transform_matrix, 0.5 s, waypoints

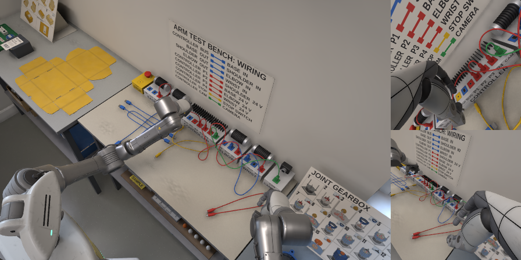R 564 -331 1123, -12 32 -94, 93 37 0, 12, tips 15 31 134, 17 71 135, 7 47 80, -11 43 71. L 769 228 940, 6 27 -96, -100 5 -5, 11, tips 17 -32 122, 18 -70 124, 7 -47 80, -11 -43 71. Base. Camera 132 -455 2058, 44 42 -79, 69 -73 0
right matrix: -0.344 0.931 -0.124 0.564 0.874 0.366 0.319 -0.331 0.343 0.001 -0.939 1.123; gripper: 0.012; thumb: 0.015 0.031 0.134; index: 0.017 0.071 0.135; middle: 0.007 0.047 0.080; ring: -0.011 0.043 0.071
left matrix: -0.034 -0.998 0.059 0.769 -0.963 0.049 0.265 0.228 -0.268 -0.047 -0.962 0.940; gripper: 0.011; thumb: 0.017 -0.032 0.122; index: 0.018 -0.070 0.124; middle: 0.007 -0.047 0.080; ring: -0.011 -0.043 0.071
base: 0.000 0.000 0.000

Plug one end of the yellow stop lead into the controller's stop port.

right matrix: -0.345 0.930 -0.124 0.564 0.874 0.366 0.319 -0.330 0.343 0.002 -0.939 1.123; thumb: 0.015 0.030 0.134; index: 0.016 0.071 0.135
left matrix: 0.486 -0.874 0.016 0.760 -0.874 -0.486 0.027 0.245 -0.016 -0.027 -0.999 0.921; thumb: 0.017 -0.031 0.122; ring: -0.011 -0.043 0.072
